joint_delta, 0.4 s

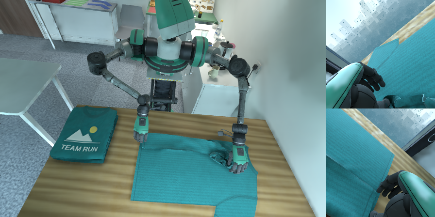R joints 99 41 -102 104 -128 65 -105, 566 -106 70, -1 -1 -100, 100 0 -1, 39, tips 15 20 124, 21 74 125, 4 74 125, -12 75 122, -27 77 109. L joints -62 143 24 65 101 -5 36, 707 381 41, 21 1 -98, -98 0 -21, 25, tips 15 -27 124, 21 -67 125, 4 -67 125, -13 -67 121, -28 -69 109. Torso joints 223. Base. Camera 992 -67 829, -64 6 -76, -2 99 10

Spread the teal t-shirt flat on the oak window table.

R500500500500500500500501t500500500i500500500m500500500r500500500l500500500 L530429573524522432393502t500501500i500499500m500499500r500499500l500499500 B500500500
